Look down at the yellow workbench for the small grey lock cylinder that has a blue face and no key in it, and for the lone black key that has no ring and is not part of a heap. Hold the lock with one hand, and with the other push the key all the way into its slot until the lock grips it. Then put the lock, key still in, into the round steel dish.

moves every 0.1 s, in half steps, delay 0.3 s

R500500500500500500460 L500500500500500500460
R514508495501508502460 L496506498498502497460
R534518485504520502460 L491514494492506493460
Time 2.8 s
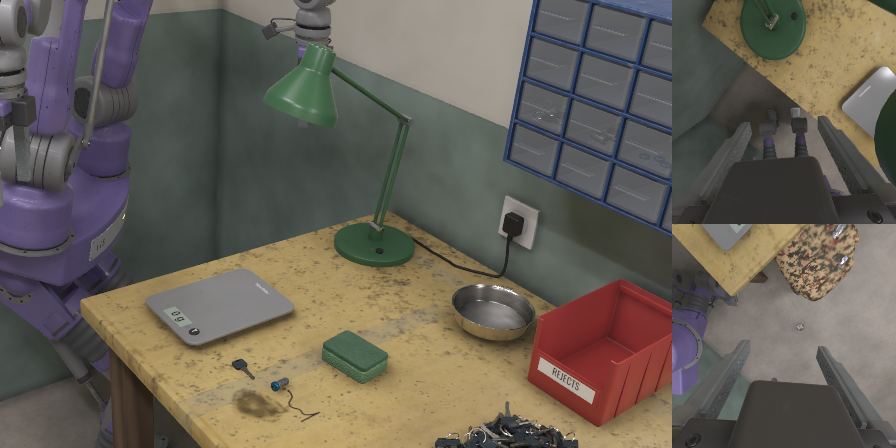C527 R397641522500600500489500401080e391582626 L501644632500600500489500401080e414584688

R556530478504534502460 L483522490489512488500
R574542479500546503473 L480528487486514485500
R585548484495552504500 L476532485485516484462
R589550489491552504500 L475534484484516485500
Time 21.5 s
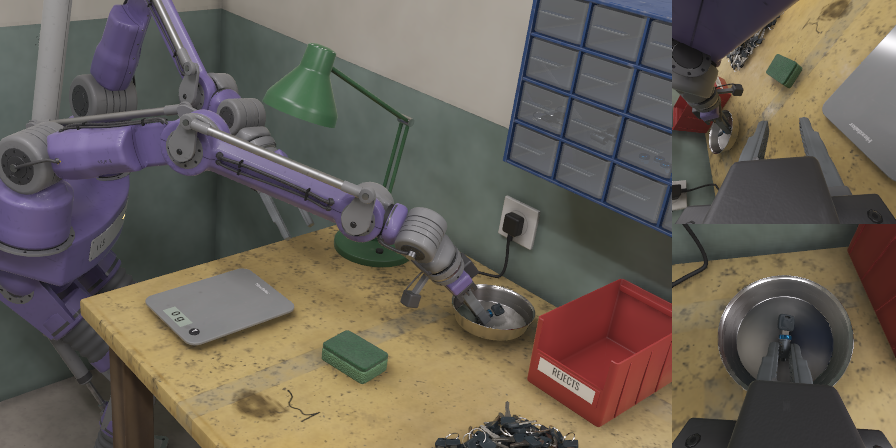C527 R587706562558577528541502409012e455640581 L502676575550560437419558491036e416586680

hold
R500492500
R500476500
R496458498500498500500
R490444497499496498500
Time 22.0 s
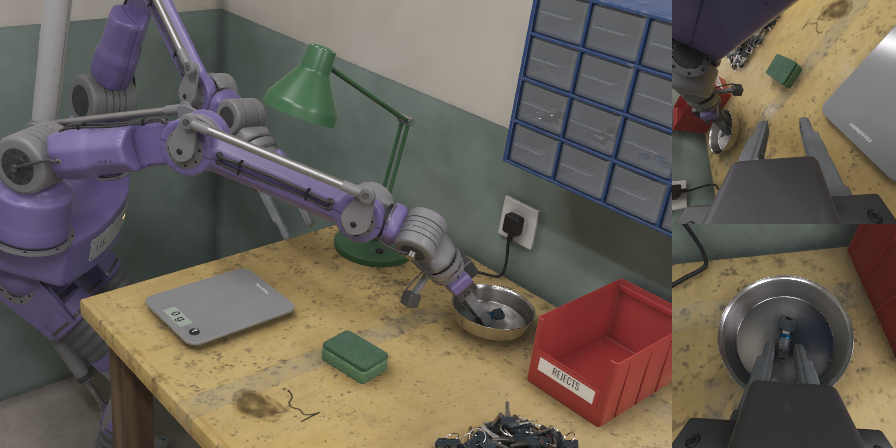C527 R587706562558577528541502409022e455640582 L502676575550560437419558491036e416586680

R474442492498488494500
R450448483493476488500
R429458478488468481500
R418464481486466475500
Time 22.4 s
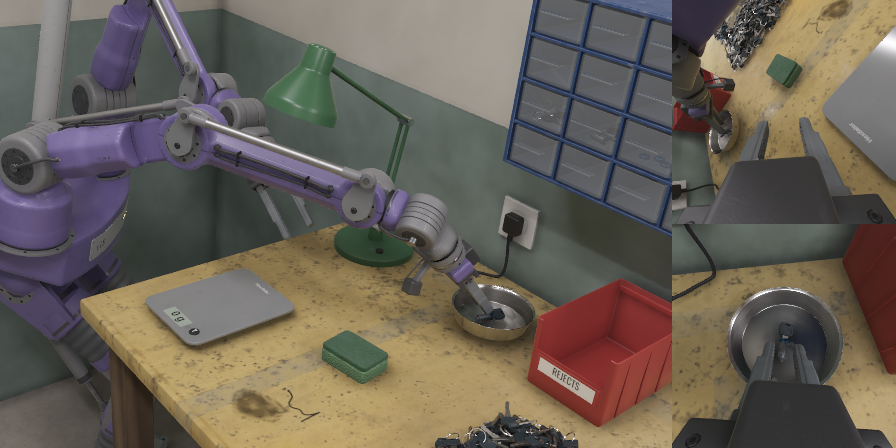C527 R586696562558576529543501410022e453633581 L502676575550560437419558491036e416586680

R426472485486470475500
R444482492488478481500
R466492495493486490500
hold
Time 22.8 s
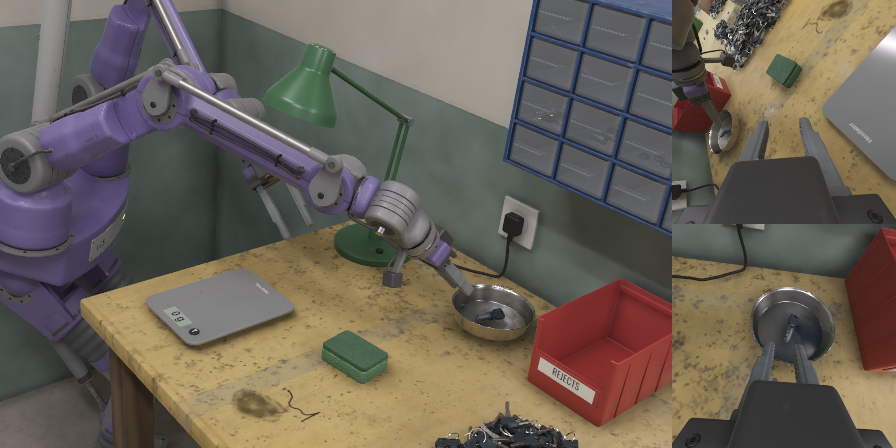C527 R571687558562570536561486422022e441615581 L502676575550560437419558491036e416586680

hold
R501500502500500500500
hold
R500500500
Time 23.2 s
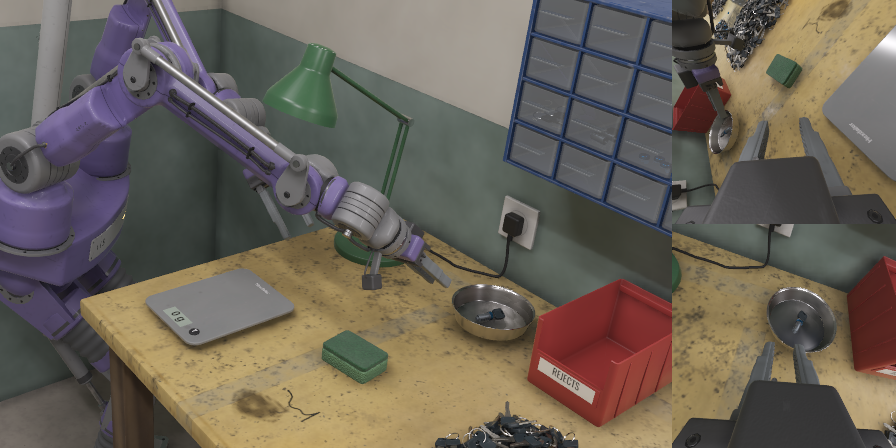C527 R564686557563567538566478428022e439611581 L502676575550560437419558491036e416586680

hold
hold
hold
hold
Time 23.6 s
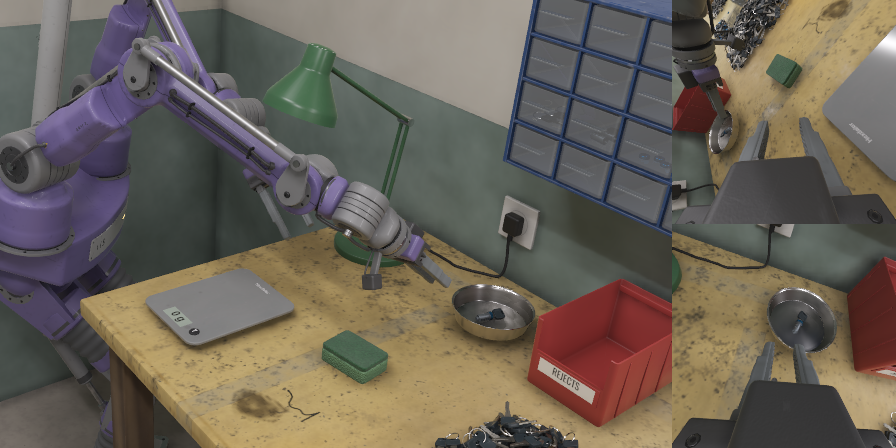C527 R564686557563567538566478429022e439611581 L502676575550560437419558491036e416586680

hold
hold
hold
hold
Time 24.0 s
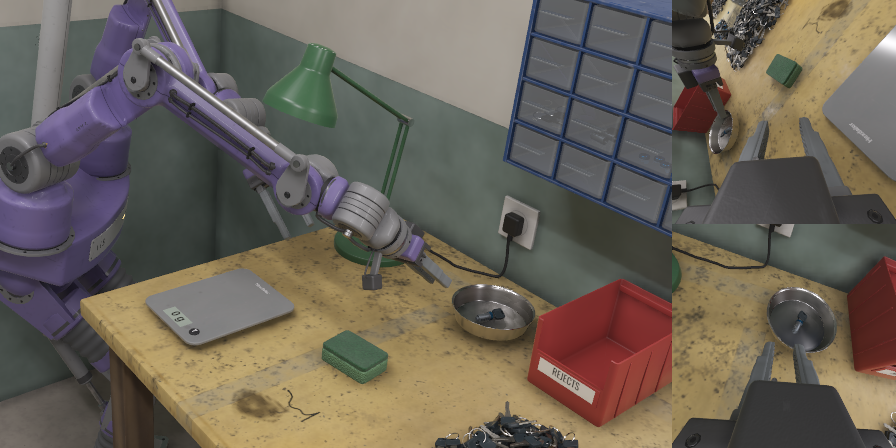C527 R565686557563567538566478428022e439611581 L502676575550560437419558491036e416586680

hold
hold
hold
hold
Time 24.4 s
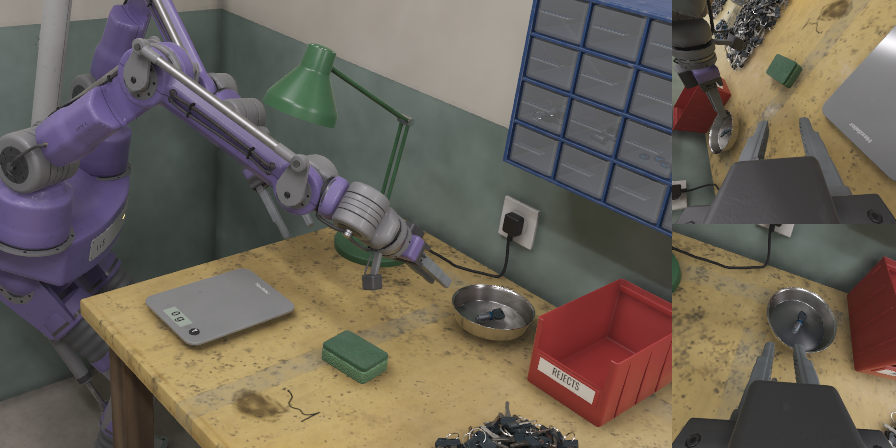C527 R565686557563567538566478428022e439611581 L502676575550560437419558491036e416586680

done
